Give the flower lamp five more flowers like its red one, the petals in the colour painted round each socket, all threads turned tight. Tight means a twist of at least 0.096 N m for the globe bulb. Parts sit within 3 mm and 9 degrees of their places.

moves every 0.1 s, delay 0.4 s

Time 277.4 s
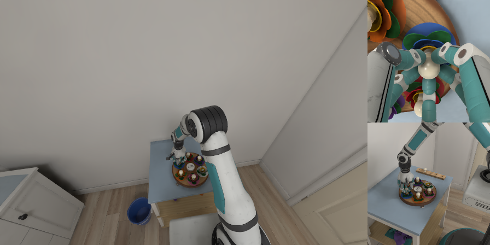C539 R492699385500600500531500595023t500481646i518493646m512515646r489516646l482494646e518559323

R502500499500551499500i494504497r503492496
R502500499500551499500
R501500499501551500500
R502500499501551500500
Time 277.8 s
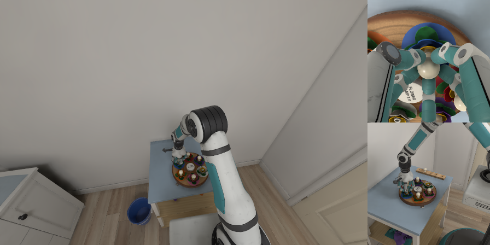C539 R492699385500600500589500546023t500481646i518493646m512515646r489516646l482494646e518559323

R502500499500551500500
R501500499500551500500
R501500499500547500500
R501500499500529500500
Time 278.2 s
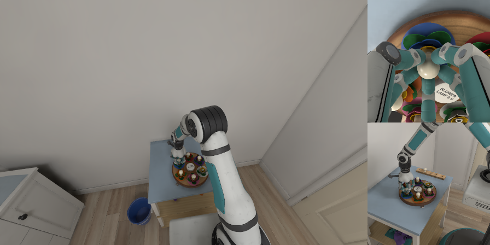C539 R492699385500600500595500469023t500480646i518493646m512515646r488515646l481493646e518559323

hold
hold
hold
Rt500503499i497501499m497497498r502496498l505501498
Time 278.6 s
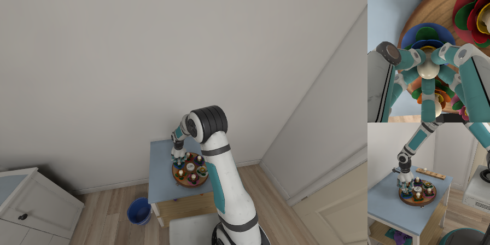C539 R492699385500600500558500419023t500480646i518494646m512515646r488515646l481493647e518559323

R502500499500498500500t500499500i499500500m500499500r500499500l501500500
R502500499500497500500i501500500m500501500r500501500l499500500
R501500499500493500500m500501500r500501500
R501500499500475500500t500499500i501500500m501501500r500501500l499500500
R501500499500457500500i502500500m501501500r500501500
R501500499500450500500t500497500i503499500m502502500r499503500l497500500
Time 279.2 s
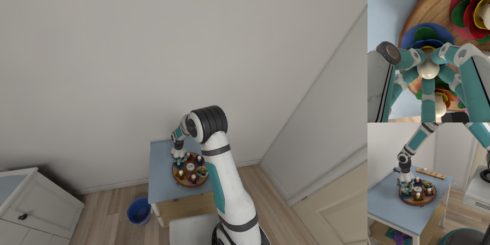C539 R492699385500600500558500419025t500479646i518493646m512516647r487516646l480493647e518559323

R500499499500449500500r499502499l497500499
R500499499500449500500l498500500
R501499499500449500500i502499500m501502500r499501500
R501499499500449500500r499501501l499500500
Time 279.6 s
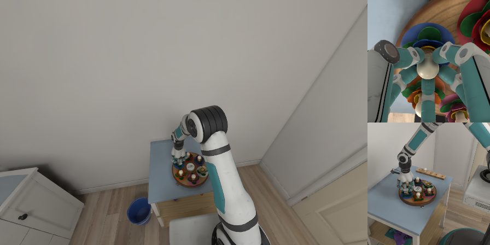C539 R492699385500600500588500453028t500478646i520493646m513517647r487517646l479492647e518559323

R501499499500449500500i501500500r499501501
R501499499500449500500
R501499499499449500500t500499500r500501500
R501499500499449500500
